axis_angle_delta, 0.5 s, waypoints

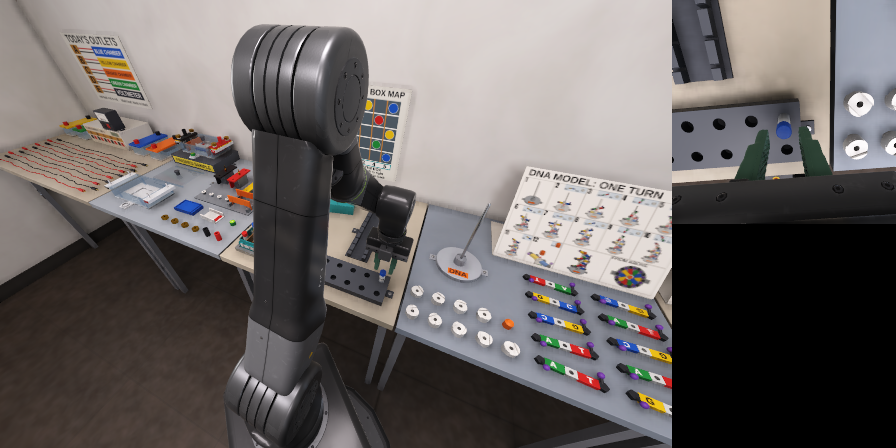R 245 -350 883, 0 0 -100, -76 -65 0, 31. Base. Camera -94 -37 1443, 67 -32 -67, -43 -90 0

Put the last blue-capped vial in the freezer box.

position: 0.0 -0.1 -2.3; rotation: -0.91 -0.10 -0.41 0.1
base: 0.0 0.0 0.0
